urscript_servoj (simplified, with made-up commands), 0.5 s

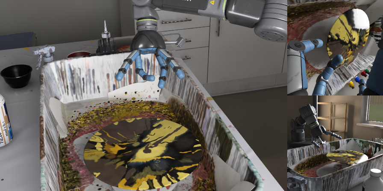R joints 142 -64 122 41 -103 -105 108, 566 323 195, -28 43 -86, 23 90 37, 148, tips 0 -50 146, 114 0 129, 0 114 129, 12 0 125. Camera 33 1162 710, 48 -73 -49, -84 -53 -3
servoj([2.4763, -1.1144, 2.1280, 0.7190, -1.7900, -1.8408, 1.8916])
rq_move(4)
set_thumb([0.000, -0.050, 0.146])
set_index([0.114, 0.000, 0.129])
set_middle([0.000, 0.114, 0.129])
set_ring([0.012, 0.000, 0.125])

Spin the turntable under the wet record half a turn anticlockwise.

servoj([2.6020, -1.2652, 2.2288, 0.5887, -1.6237, -1.8117, 1.9572])
rq_move(1)
set_thumb([0.000, -0.052, 0.147])
set_index([0.116, 0.000, 0.128])
set_middle([0.000, 0.116, 0.128])
set_ring([0.013, 0.000, 0.124])
